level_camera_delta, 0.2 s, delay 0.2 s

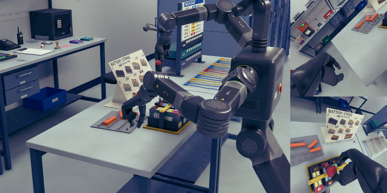R 81 480 1985, 7 95 -30, -23 30 93, 29, tips 16 23 123, 22 69 125, 6 66 124, -10 42 58, -22 41 53. L -36 591 1451, 0 100 0, 81 0 -58, 6, tips 16 -32 124, 16 -62 126, 6 -43 74, -10 -40 66, -22 -39 59. Base. Camera 792, 0 31 95, 100 0 0

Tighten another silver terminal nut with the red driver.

R499503499500499500539t498480501i501515501m500518502r500499506l501497505 L499500500500500500501t500500500i500500500m500500500l500500499 B500500500
